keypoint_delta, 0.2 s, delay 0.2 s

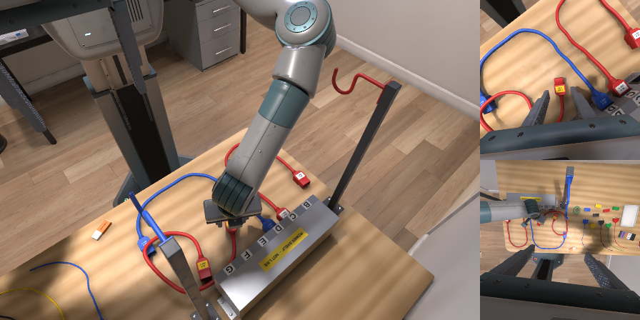R -204 267 308, 0 100 0, -84 0 -55, 128. L -22 741 358, -4 97 24, 98 0 19, 54. Camera 1595, 0 79 61, 100 0 0

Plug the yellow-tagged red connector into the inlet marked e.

R500500500500500500500500500 L500522502499501500499499500
